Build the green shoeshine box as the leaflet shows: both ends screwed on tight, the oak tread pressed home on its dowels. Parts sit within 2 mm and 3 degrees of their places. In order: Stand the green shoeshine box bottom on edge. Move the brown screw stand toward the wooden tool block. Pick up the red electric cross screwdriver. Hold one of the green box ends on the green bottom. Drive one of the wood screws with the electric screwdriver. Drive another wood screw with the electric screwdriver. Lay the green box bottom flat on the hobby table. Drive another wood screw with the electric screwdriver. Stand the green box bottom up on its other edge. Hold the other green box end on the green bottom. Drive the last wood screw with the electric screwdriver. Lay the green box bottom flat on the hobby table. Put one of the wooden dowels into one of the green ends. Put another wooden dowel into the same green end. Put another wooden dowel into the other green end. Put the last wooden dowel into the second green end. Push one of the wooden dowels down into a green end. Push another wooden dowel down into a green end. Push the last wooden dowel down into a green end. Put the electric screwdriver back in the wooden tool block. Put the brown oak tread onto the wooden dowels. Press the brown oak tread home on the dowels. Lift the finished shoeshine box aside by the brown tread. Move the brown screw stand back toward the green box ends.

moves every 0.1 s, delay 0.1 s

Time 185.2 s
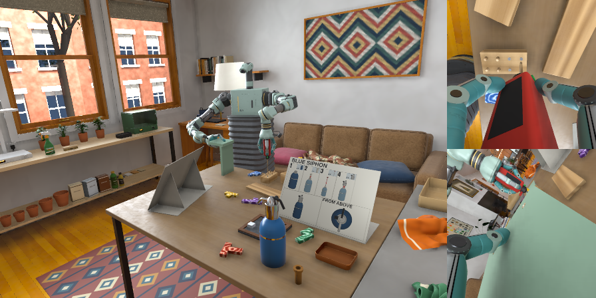C515 R492624745577512437488599504007t500476645i504503645m495504642e428612847 L560627684500600499488499401041t500526645i526484645m475486645e605560732

Rt499543470
Rt499543470 L499504498
Rt499543470 L498510498
Rt499543470 L498515498
Rt499543470 L498517497
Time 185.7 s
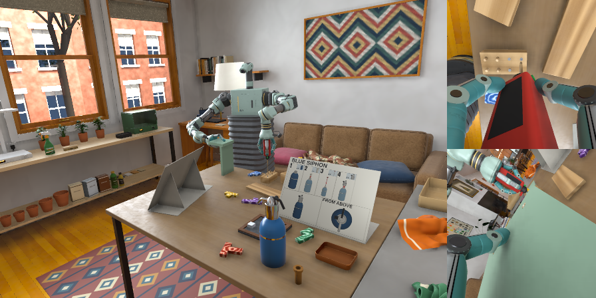C515 R492624745577512437488599504007t500476645i504503645m495504642e428612847 L560628684500600499488499401041t500526645i526484645m475486645e605561732

Rt499543470 L498514497
Rt499543470
Rt499543469
Rt499543469
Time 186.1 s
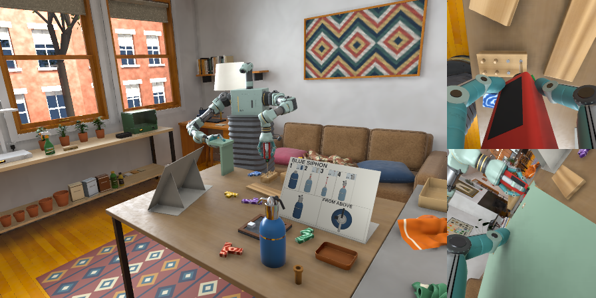C515 R492624745577512437488599504007t500476645i504503645m495504642e428612847 L559632684500600499488499401041t500526645i526484645m475486645e605563732

Rt499543469
Rt499543470
Rt499543470
Rt499543469
Rt499543469
Rt499543469 L498501497
Rt499543469
Rt499543470
Rt499543470
Rt499543470i464473453
Rt499543470
Rt499543470
Rt499543470 L499501498500500501500
Rt499543470
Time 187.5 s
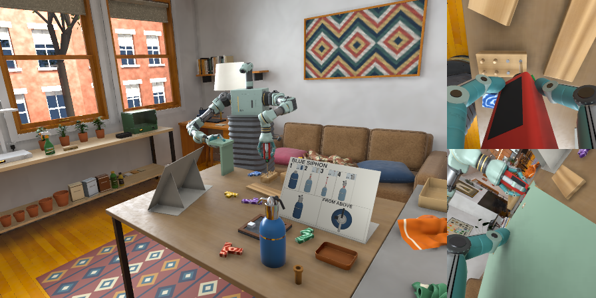C515 R492624745577512437488599504007t500476645i504503645m495504642e428612847 L559632684500600499488499401041t500526645i526484645m475486645e604563732

Rt499543470
Rt499543470
Rt499543470
Rt499543470
Rt499543470
Rt499543470
Rt499543470 L499502497
Rt499543470 L499504497t501469484i450523454
Rt499543470 L499506497
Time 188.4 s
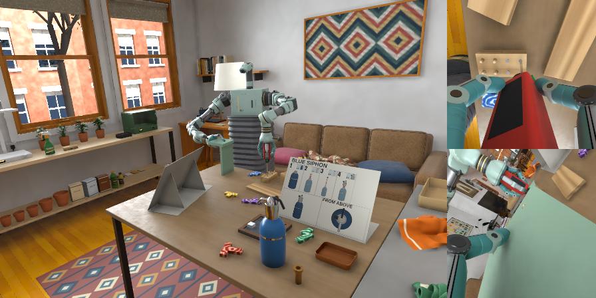C515 R492624745577512437488599504007t500476645i504503645m495504642e428612847 L559633684499600499488499401041t500526645i526484645m475486645e605563732

Rt499543470 L499507498
Rt499543469 L499507498
Rt499543469 L499507498
Rt499543470 L499508498
